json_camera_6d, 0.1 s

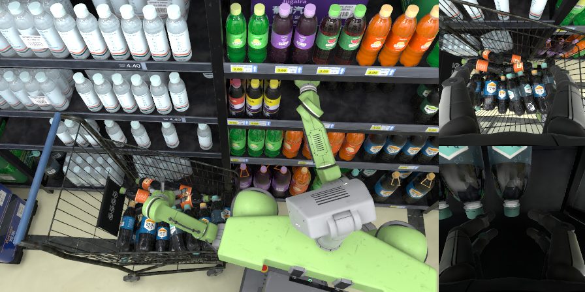R 332 -348 1472, 4 -88 47, -100 -1 6, 55, tips 18 -36 147, 18 35 146, -18 35 146, -18 -35 146. L -215 196 1584, 3 -10 99, 100 6 -2, 126, tips 18 74 147, 18 -74 147, -18 -74 147, -18 74 147. Base. Camera 2432, -5 -46 -88
{"right": {"position": [0.332, -0.348, 1.472], "rotation": [0.050, 0.468, 0.883, -0.998, -0.011, 0.063], "gripper": 0.055, "thumb": [0.018, -0.036, 0.147], "index": [0.018, 0.035, 0.146], "middle": [-0.018, 0.035, 0.146], "ring": [-0.018, -0.035, 0.146]}, "left": {"position": [-0.215, 0.196, 1.584], "rotation": [0.056, -0.993, -0.100, 0.998, 0.059, -0.024], "gripper": 0.126, "thumb": [0.018, 0.074, 0.147], "index": [0.018, -0.074, 0.147], "middle": [-0.018, -0.074, 0.147], "ring": [-0.018, 0.074, 0.147]}, "base": [0.000, 0.000, 0.000]}

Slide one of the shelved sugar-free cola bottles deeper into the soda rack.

{"right": {"position": [0.333, -0.351, 1.474], "rotation": [0.051, 0.468, 0.882, -0.998, -0.010, 0.063], "gripper": 0.052, "thumb": [0.018, -0.033, 0.147], "index": [0.018, 0.033, 0.146], "middle": [-0.018, 0.033, 0.146], "ring": [-0.018, -0.033, 0.146]}, "left": {"position": [-0.216, 0.196, 1.584], "rotation": [0.056, -0.993, -0.100, 0.998, 0.059, -0.025], "gripper": 0.126, "thumb": [0.018, 0.074, 0.147], "index": [0.018, -0.074, 0.147], "middle": [-0.018, -0.074, 0.147], "ring": [-0.018, 0.074, 0.147]}, "base": [0.000, 0.000, 0.000]}
